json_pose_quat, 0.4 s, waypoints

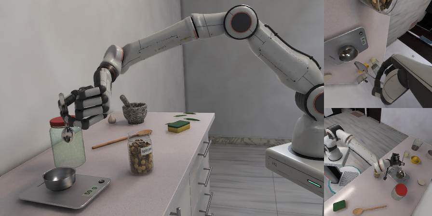R 841 -165 237, 96 21 -16, -26 82 -50, 0, tips 27 56 154, 29 74 156, 9 64 89, -15 61 79, -31 59 73. Camera 882 684 430, -36 -90 -23, -92 39 -6
{"arm": {"position": [0.841, -0.165, 0.237], "rotation": [0.639, -0.278, 0.710, -0.103], "gripper": 0.000, "thumb": [0.027, 0.056, 0.154], "index": [0.029, 0.074, 0.156], "middle": [0.009, 0.064, 0.089], "ring": [-0.015, 0.061, 0.079], "little": [-0.031, 0.059, 0.073]}}

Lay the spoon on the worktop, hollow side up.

{"arm": {"position": [0.746, -0.226, 0.201], "rotation": [0.505, -0.491, 0.696, -0.138], "thumb": [0.031, 0.070, 0.147], "index": [0.029, 0.060, 0.148], "ring": [-0.014, 0.061, 0.079], "little": [-0.030, 0.059, 0.073]}}
